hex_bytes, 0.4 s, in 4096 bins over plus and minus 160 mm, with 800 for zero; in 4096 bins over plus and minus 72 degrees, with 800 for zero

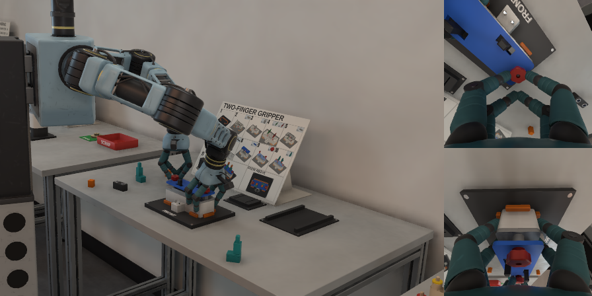R -38 554 1531, -23 94 25, -74 0 -67, 52, tips 19 -33 131, 19 35 131, -19 35 131, -19 -33 131. L -127 506 1648, 0 100 0, -100 0 3, 19, tips 19 18 130, 19 -17 130, -19 -5 127, -19 4 126. Base. Camera 1422, 1 25 97, 100 -4 0

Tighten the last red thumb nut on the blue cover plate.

800800800800800800AC47FF7F380281A80D80081A80080081A80080081B8698048027FB53FCAB80495F89280060391F8006A08D280095F8D1800800800
